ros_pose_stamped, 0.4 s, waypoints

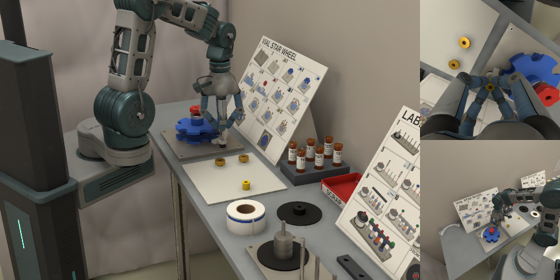R 351 -174 88, 0 0 -100, 69 72 0, 13, tips 0 -16 157, 16 0 156, 0 17 157, -16 0 156. Base. Camera -757 -1177 687, 66 63 -40, 68 -73 -4
pose: {position: {x: 0.3510, y: -0.1739, z: 0.0875}, orientation: {x: 0.371, y: 0.929, z: -0.002, w: 0.000}}
gripper: {position: 0.0135}
thumb: {thumb_x: 0.0000, thumb_y: -0.0160, thumb_z: 0.1567}
index: {index_x: 0.0163, index_y: 0.0000, index_z: 0.1564}
middle: {middle_x: 0.0000, middle_y: 0.0165, middle_z: 0.1565}
ring: {ring_x: -0.0162, ring_y: 0.0000, ring_z: 0.1562}
base: {forward: 0.0000, left: 0.0000, turn_left: 0.000}

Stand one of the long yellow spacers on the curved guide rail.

pose: {position: {x: 0.3512, y: -0.1742, z: 0.0765}, orientation: {x: 0.371, y: 0.929, z: -0.001, w: 0.001}}
gripper: {position: 0.0004}
thumb: {thumb_x: 0.0000, thumb_y: -0.0074, thumb_z: 0.1525}
index: {index_x: 0.0044, index_y: 0.0000, index_z: 0.1501}
middle: {middle_x: 0.0000, middle_y: 0.0032, middle_z: 0.1494}
ring: {ring_x: -0.0034, ring_y: 0.0000, ring_z: 0.1498}
